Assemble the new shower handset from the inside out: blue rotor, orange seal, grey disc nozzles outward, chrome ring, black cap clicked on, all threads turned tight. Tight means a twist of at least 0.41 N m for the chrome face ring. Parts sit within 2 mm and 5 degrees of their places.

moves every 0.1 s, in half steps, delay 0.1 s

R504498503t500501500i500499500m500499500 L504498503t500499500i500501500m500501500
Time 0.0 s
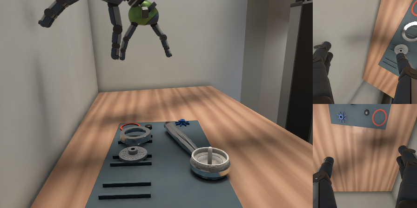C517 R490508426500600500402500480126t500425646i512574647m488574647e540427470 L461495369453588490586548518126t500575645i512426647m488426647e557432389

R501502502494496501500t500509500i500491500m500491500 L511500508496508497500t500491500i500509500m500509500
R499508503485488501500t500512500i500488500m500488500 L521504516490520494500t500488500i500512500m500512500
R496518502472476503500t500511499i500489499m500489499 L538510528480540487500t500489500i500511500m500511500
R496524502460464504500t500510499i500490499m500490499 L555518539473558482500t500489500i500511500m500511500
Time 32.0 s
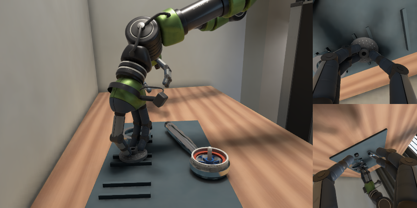C517 R497536434522577441592464488045t500469645i512531647m488531647e578470501 L484553358500600500450500414015t500516646i512485647m488485647e567455390

Lt500499499i500503499m500502499
Lt500496498i500504498m500504498
hold
Lm500503499
hold
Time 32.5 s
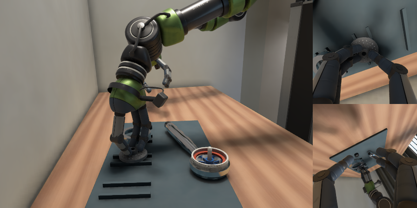C517 R497536434522577441592464488045t500469645i512531647m488531647e578470501 L484554358500600500450500413012t500515645i512486647m488487647e567455390

Li500503499
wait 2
L503484501500492500500
L507466501500482500500
L524446495500456500500
L546436488500432500500
L572440479500412500500
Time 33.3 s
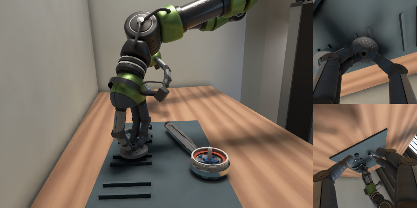C517 R497536434522577441592464488045t500469645i512531647m488531647e578470501 L484551357500600500455500411012t500515645i512486647m488487647e569457391

L589452473500402500500
L600468468502396499500
L606480465501394497500
L607488464501394497500
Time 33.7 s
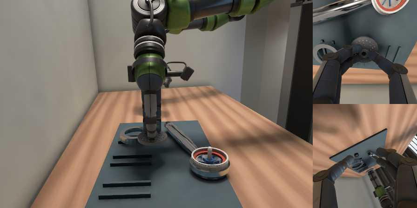C517 R497536434522577441592464488045t500469645i512531647m488531647e578470501 L497541353499600500509500400012t500515645i512486647m488487647e577462391

L607494464499396498500
L601498470499404498500
L588498474499416498500
L568498479501436497500
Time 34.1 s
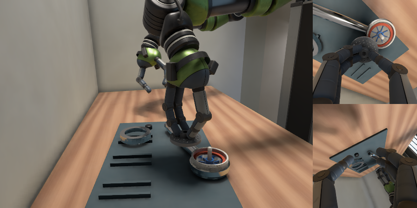C517 R497536434522577441592464488045t500469645i512531647m488531647e578470501 L514540348499600500563501422012t500515645i512486647m488487647e584465389

L548498485501454497500
L530498492501472497500
hold
hold
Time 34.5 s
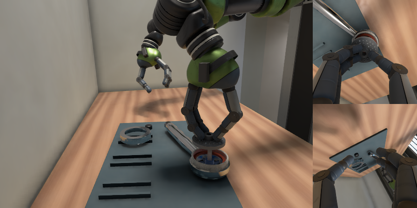C517 R497536434522577441592464488045t500469645i512531647m488531647e578470501 L523540345500600500584500445012t500515645i512486647m488487647e587465388

hold
hold
L500516500496502502500
L498532501495502503500
